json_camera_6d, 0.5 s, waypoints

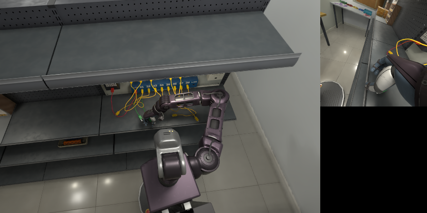R -64 108 948, 3 76 65, -97 -13 19, 30, tips 13 18 104, 18 61 105, 3 61 105, -10 61 102, -23 63 92. Base. Camera 2001, -1 -50 -87
{"arm": {"position": [-0.064, 0.108, 0.948], "rotation": [-0.235, 0.639, -0.732, -0.972, -0.134, 0.195], "gripper": 0.030, "thumb": [0.013, 0.018, 0.104], "index": [0.018, 0.061, 0.105], "middle": [0.003, 0.061, 0.105], "ring": [-0.010, 0.061, 0.102], "little": [-0.023, 0.063, 0.092]}, "base": [0.000, 0.000, 0.000]}

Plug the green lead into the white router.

{"arm": {"position": [-0.059, 0.052, 1.022], "rotation": [0.287, 0.652, -0.702, -0.950, 0.287, -0.122], "gripper": 0.030, "thumb": [0.013, 0.018, 0.104], "index": [0.017, 0.061, 0.105], "middle": [0.003, 0.061, 0.105], "ring": [-0.010, 0.062, 0.102], "little": [-0.023, 0.063, 0.092]}, "base": [0.000, 0.000, 0.000]}
